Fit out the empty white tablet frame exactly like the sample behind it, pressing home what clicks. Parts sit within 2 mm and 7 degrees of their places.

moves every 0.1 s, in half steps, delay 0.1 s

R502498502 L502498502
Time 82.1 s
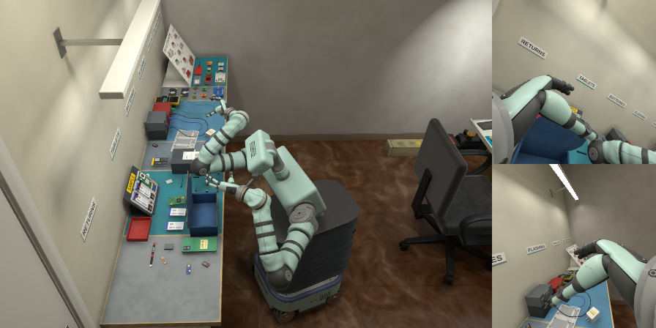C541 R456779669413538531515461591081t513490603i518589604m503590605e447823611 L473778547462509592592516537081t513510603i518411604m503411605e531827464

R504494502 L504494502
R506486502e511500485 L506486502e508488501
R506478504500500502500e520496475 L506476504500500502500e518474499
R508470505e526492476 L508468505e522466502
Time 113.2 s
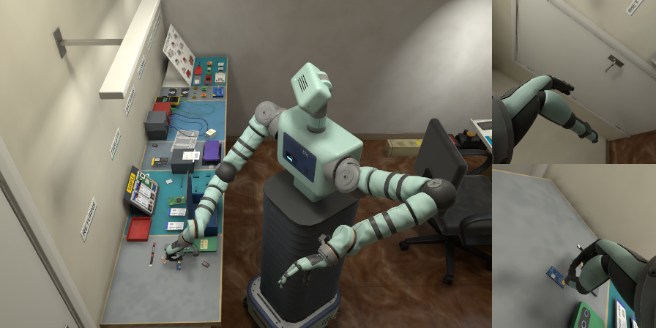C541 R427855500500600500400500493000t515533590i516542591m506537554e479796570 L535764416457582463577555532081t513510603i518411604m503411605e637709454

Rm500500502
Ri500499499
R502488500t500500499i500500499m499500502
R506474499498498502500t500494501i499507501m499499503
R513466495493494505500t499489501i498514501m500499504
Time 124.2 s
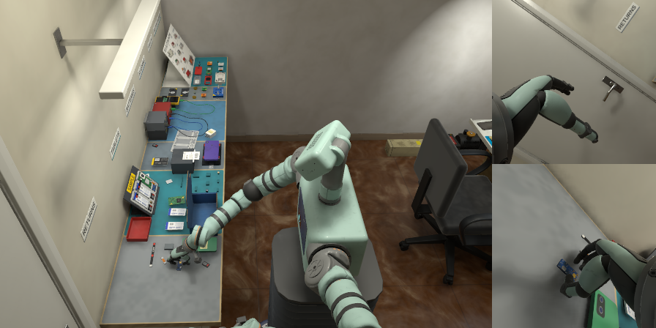C541 R431862500501600500400501506015t514520590i514559592m506537562e508800547 L459764368444582494582555483081t513510603i518411604m503411605e565709342

R503504501
R503504501
R501504502
hold
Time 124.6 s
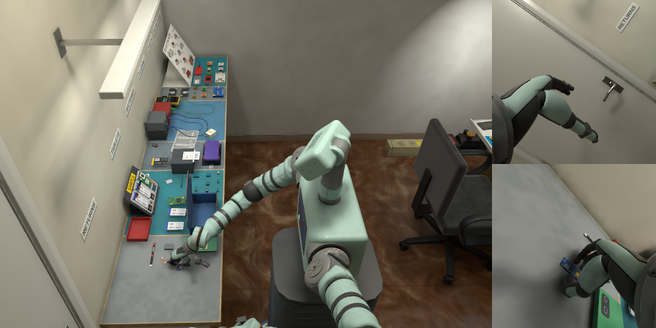C541 R431863500500600500400500506015t514520590i514558591m506537562e508801547 L459764368444582494582555483081t513510603i518411604m503411605e565709342

hold
R503498501
R503496501
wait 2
Rt500502500i500497500
R501496502t501505500i501495500
hold
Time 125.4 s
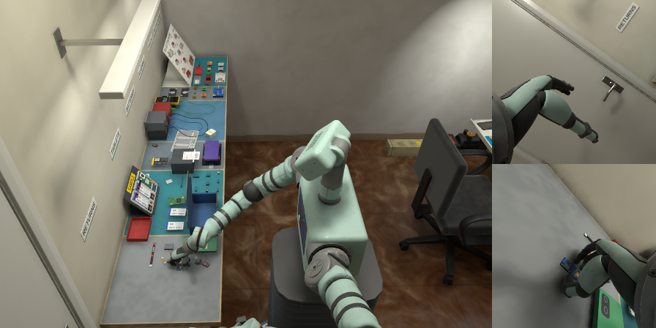C541 R431863500500600500400500506015t514520590i514558592m506537562e508801547 L459764368444582494582555483081t513510603i518411604m503411605e565709342

Ri501495500
Ri500495500
Rt500501500i500495500
Rt500499500i500499500
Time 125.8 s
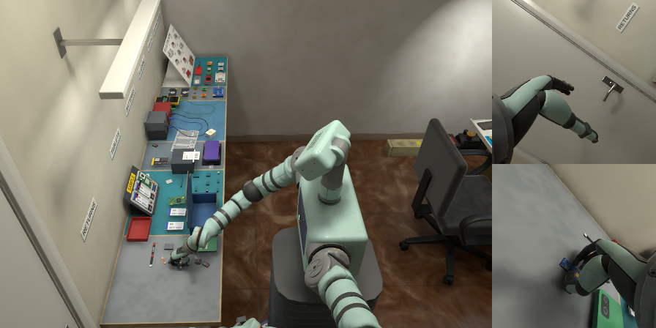C541 R431863500500600500400501506007t515525590i515552592m506537562e508801547 L459764368444582494582555483081t513510603i518411604m503411605e565709342

Rt500501499i500498499
Rt500503498i501496497m500500497
Ri501497498
Rt501505498i501495498
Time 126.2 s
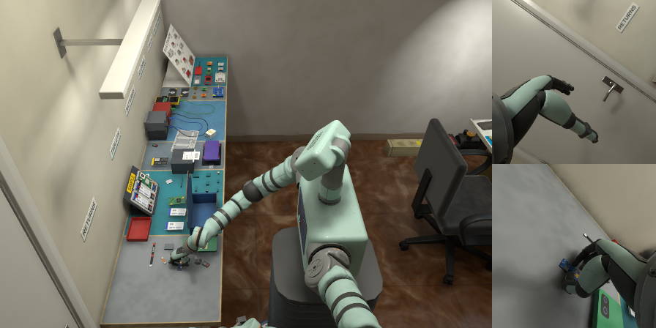C541 R431863500501600500400501506007t515525590i515551591m506537560e508801547 L459764368444582494582555483081t513510603i518411604m503411605e565709342

R503492501m500500497
R503486501
R501482502m500500497
R501480502
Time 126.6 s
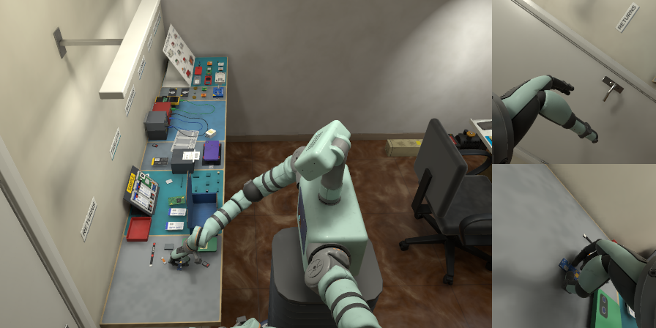C541 R431862500500600500400500506007t515525590i515551592m506537557e508800547 L459764368444582494582555483081t513510603i518411604m503411605e565709342

R501478502m500500498e495492507
R502478504e493492508
R502478504m500500498
R503478501
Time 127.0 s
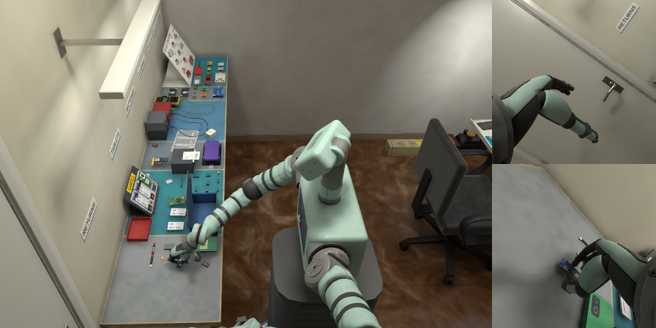C541 R431857500500600500400500506007t515525590i515551592m506537555e508799549 L459764368444582494582555483081t513510603i518411604m503411605e565709342

hold
R501494502
Rt500504498m500501499
hold
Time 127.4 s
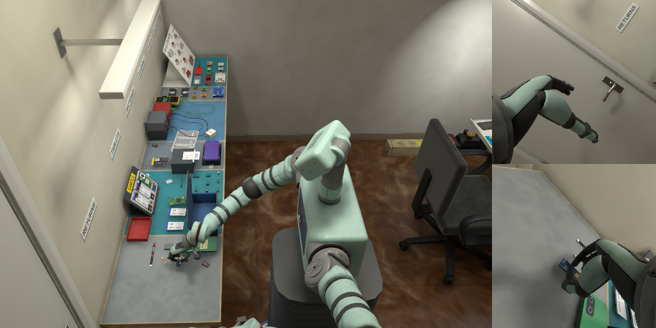C541 R431855500500600500400500506007t515525590i515551592m506537554e508799550 L459764368444582494582555483081t513510603i518411604m503411605e565709342

R504494503
R514480504
R528466505
R549460514500498500500
R567460527498496501500
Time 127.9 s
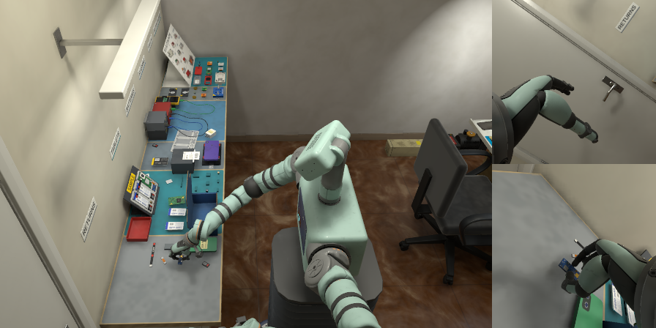C541 R434851500500600500400500506007t515525590i515551592m506538553e509799552 L459764368444582494582555483081t513510603i518411604m503411605e565709342

R579460539498496501500e551500568
R583464550497498499500e556492572
R576466563e559486575
R567466572497500499500e560476576
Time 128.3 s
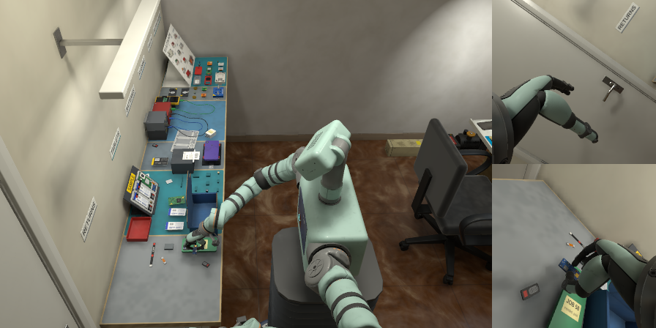C541 R452842510499600498400499504007t515525590i515551592m506538553e524799571 L459764369444582494582555483081t513510603i518411604m503411605e565709342

R558468580497502499500e559464577
R547470589497504499500
R534474595496504497500
R525476598496504497500
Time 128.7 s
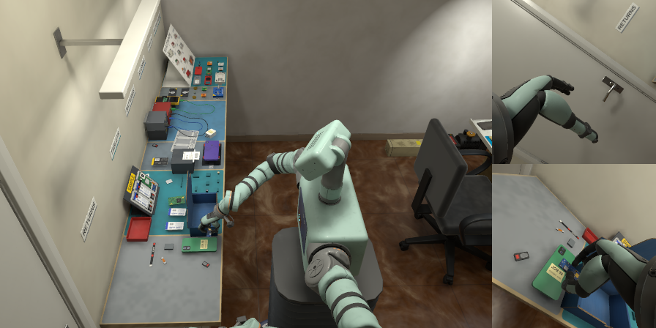C541 R463836525499600496400499505007t515525590i515551592m506538553e534792583 L459764369444582494582555483081t513510603i518411604m503411605e565709342

R514480600
R507486599500504500500
R502490586
R501494568
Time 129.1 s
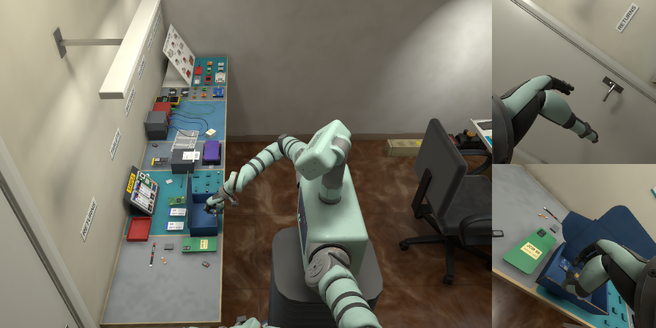C541 R466832549500600494400500508007t515525590i515551592m506538553e546774598 L459764369444582494582555483081t513510603i518411604m503411605e565709342

R501496538
R500498512
hold
hold
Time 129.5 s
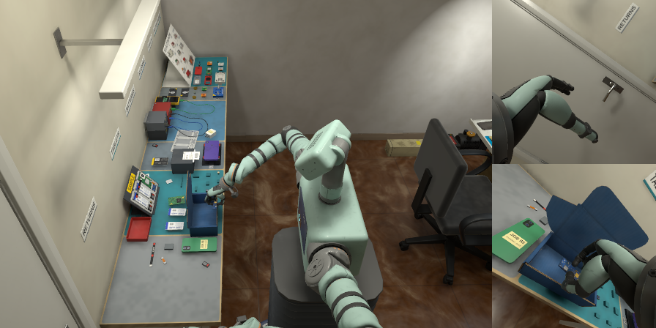C541 R466832556500600494400500508007t515525590i515551592m506538553e548771599 L459764369444582494582555483081t513510603i518411604m503411605e565709342

R502496499
hold
hold
R502498499
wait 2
R502496499
B500496500
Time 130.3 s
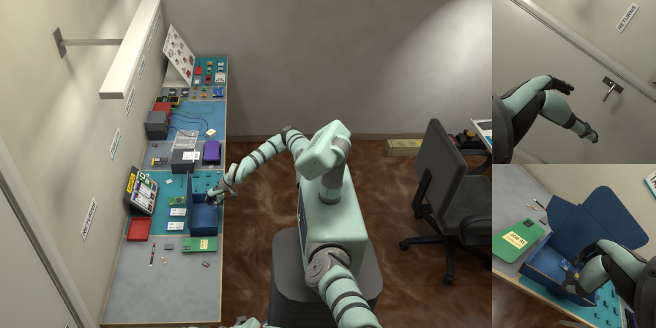C541 R466832556500600495400500508007t515525590i515551592m506538553e548771599 L459764369444582494582555483081t513510603i518411604m503411605e565709342

B501490500
B503483500
R499502507497500499500 B504476500
B504469500
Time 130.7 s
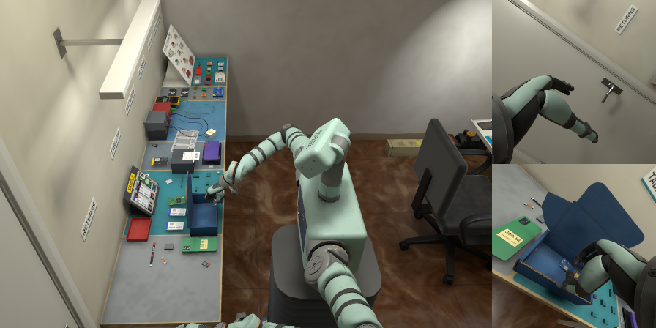C541 R465831562500600494400500508007t515525590i515551592m506538553e547771606 L458764375444582494582555483081t513510603i518411604m503411605e564709349

B505463501
R503498505 B506457501
B506452500
R501498502 B507447500
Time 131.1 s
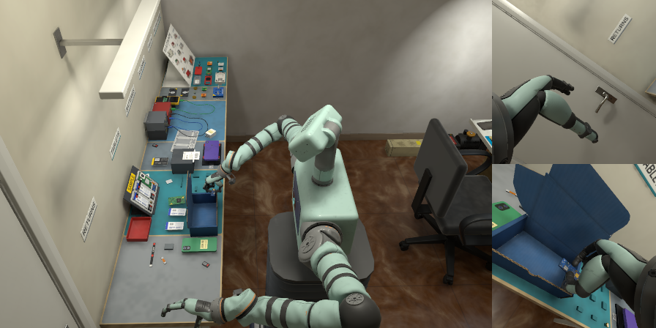C541 R462832581500600494400501508007t515525590i515551592m506538553e544770625 L455764394444582494582555483081t513510603i518411604m503411605e561709368

B508442501
B509439501
B509436500
B509433500
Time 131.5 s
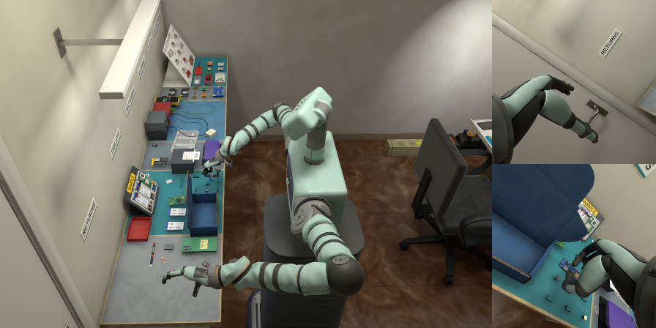C541 R459832604500600494400501508007t515525590i515551592m506538553e541771644 L452764417444582494582555484081t513510603i518411604m503411605e558709388

B509431501
B509431501
B510430500
B510431500
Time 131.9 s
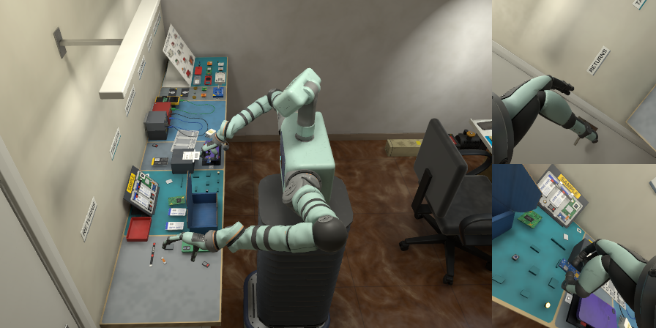C541 R454832635500600494400501508007t515525590i515551592m506538553e536771675 L448764448444582494582555484081t513510603i518411604m503411605e554709418

B509432501
B509434501
B509436500
B508440500
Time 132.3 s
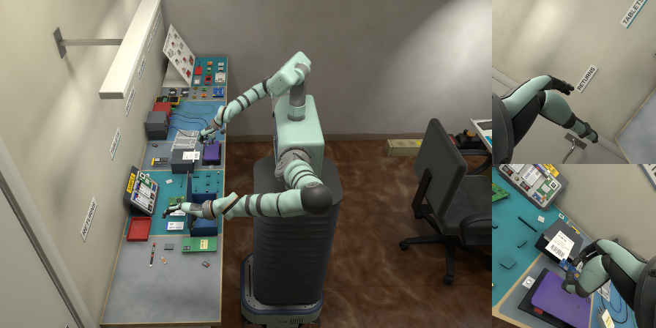C541 R449832665500600494400501508007t515525590i515551592m506538553e531771705 L443764478444582494582555484081t513510603i518411604m503411605e550709448

B507443501
B507448501
B507453500
B506459500
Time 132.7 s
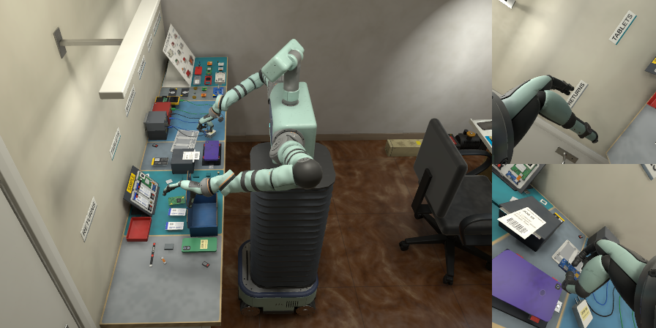C541 R445832692500600494400501507007t515525590i515551592m506538553e526771736 L439763505444582493582555484081t513510603i518411604m503411605e545709479

B505465500
B504471500
B503478500
B502485501
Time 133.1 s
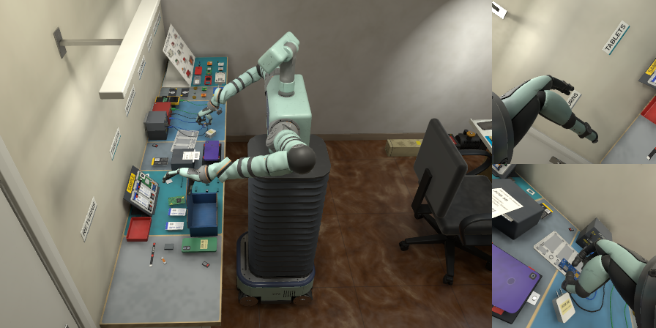C541 R443832706500600494400501507007t515525590i515551592m506538553e524771749 L437764519444582493582555484081t513510603i518411604m503411605e543709492

B501492500
hold
hold
hold
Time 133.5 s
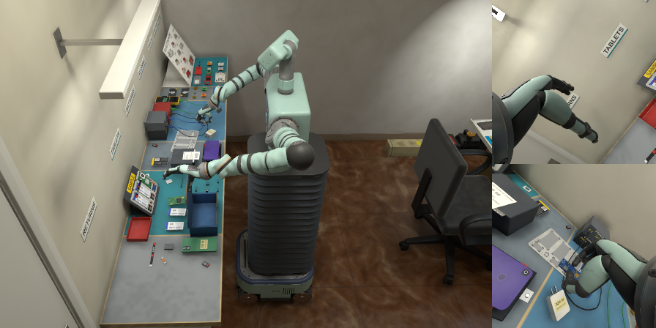C541 R443832707500600494400501507007t515525590i515551592m506538553e524771751 L437764520444582493582555484081t513510603i518411604m503411605e543709494

hold
hold
hold
R484516513
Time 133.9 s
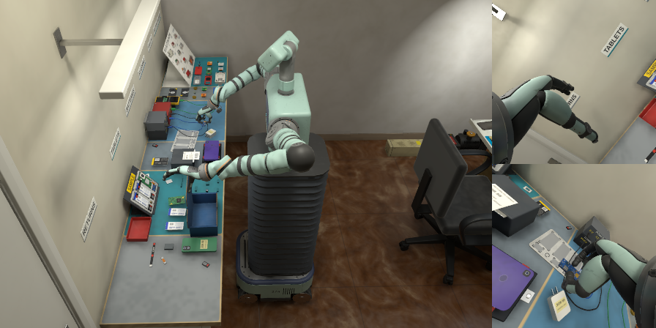C541 R443832707500600494400501507007t515525590i515551592m506538553e524771751 L437764520444582494582555484081t513510603i518411604m503411605e543709494

R466536525501498502500
R455548534
R450552543501498502500
R452558546
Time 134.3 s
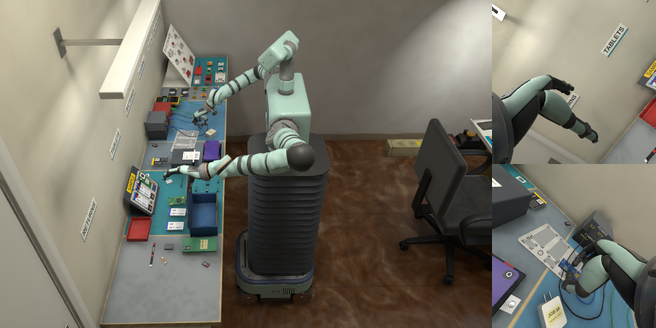C541 R433842715500600494400500506007t515525590i515551592m506538553e519776748 L437764520444582494582555484081t513510603i518411604m503411605e543709494

R456560544t499504498i501494497
R466556534500502500500
R481548524
R491534514
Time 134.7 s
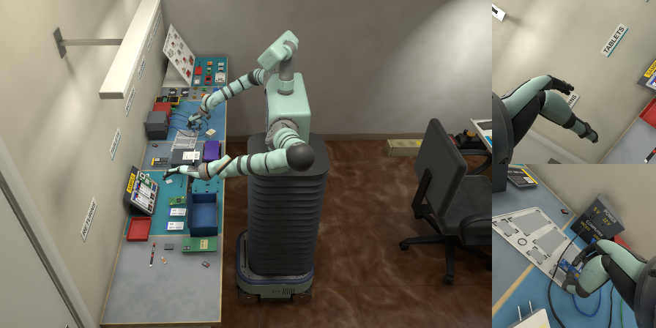C541 R425855722500600493400501507007t514525591i515551592m506538553e513782743 L437764520444582494582555484081t513510603i518411604m503411605e543709494

R498520505
R503512501
R503506501
hold
